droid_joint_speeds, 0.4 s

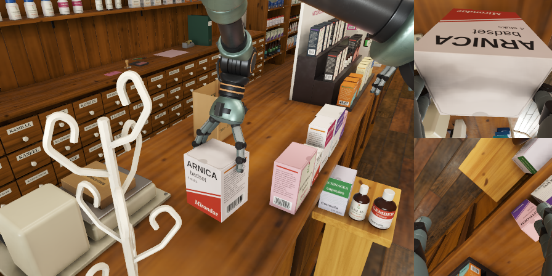R joints 57 0 59 0 -116 -90, 657 -236 222, 0 0 -100, 0 100 0, 126, tips 0 -75 146, 12 74 147, -12 74 147. L joints -33 123 113 99 -66 69, 364 486 198, -24 25 -94, -78 -62 3, 117, tips 0 67 148, 12 -67 148, -12 -66 148. Torso joints 939. Camera -249 625 584, 87 -16 -47, -19 -98 -1

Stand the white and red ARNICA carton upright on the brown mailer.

[0.00, 0.00, 0.00, 0.00, 0.00, 0.00, 0.00, 0.000, 0.000, 0.000, 0.000, 0.000, 0.000, 0.000, 0.000, 0.000, 0.03, 0.02, -0.35, 0.05, -0.01, -0.79, 0.19, 0.000, 0.000, 0.000, 0.000, 0.000, 0.000, 0.000, 0.000, 0.000, 0.000]
